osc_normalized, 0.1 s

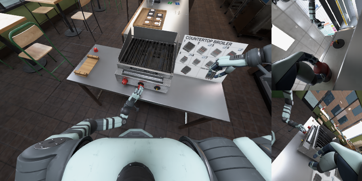R 398 -371 1048, 1 0 -100, 57 82 1, 6, tips 13 26 105, 13 53 106, 5 37 62, -8 34 55. L 462 -32 813, 93 -36 2, 15 35 -92, 28, tips 13 -18 104, 20 -60 105, 5 -60 104, -8 -36 47. Base. Head 0 60. Camera 116 -1 1387, 50 0 -87, 0 -100 0

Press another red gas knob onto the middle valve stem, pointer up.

[0.003, 0.000, -0.001, 0.000, 0.000, 0.000, 0.84, 0.000, 0.000, 0.000, 0.000, 0.000, 0.000, 0.000, 0.000, 0.000, 0.000, 0.000, 0.000, -0.032, 0.004, -0.001, 0.000, 0.000, 0.000, 0.67, 0.000, 0.000, 0.000, 0.000, 0.000, 0.000, 0.000, 0.000, 0.000, 0.000, 0.000, 0.000, 0.000, 0.000, 0.000, 0.000, 0.000]
